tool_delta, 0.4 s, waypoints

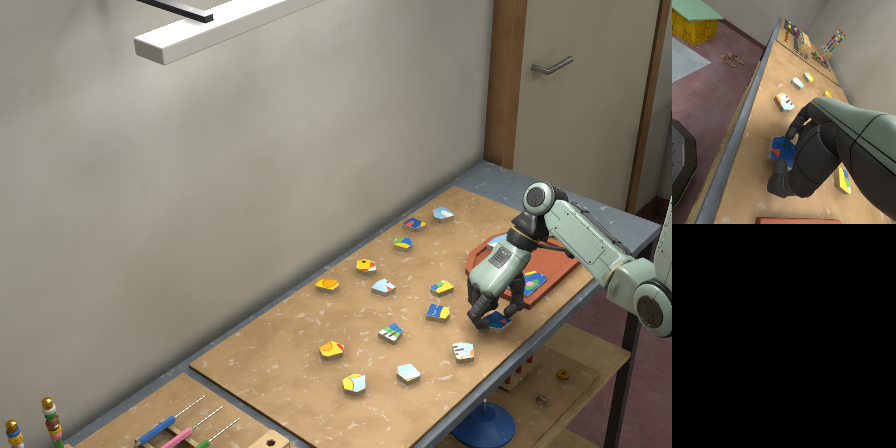R 291 1208 1498, 0 100 0, -85 0 -53, 24, tips 22 26 129, 22 86 131, 8 52 85, -13 48 75. Base. Camera 1227, -1 54 84, 100 2 0

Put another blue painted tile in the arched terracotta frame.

R500499481500500499485t500507498i501493498m500500494r500501496 B500500500
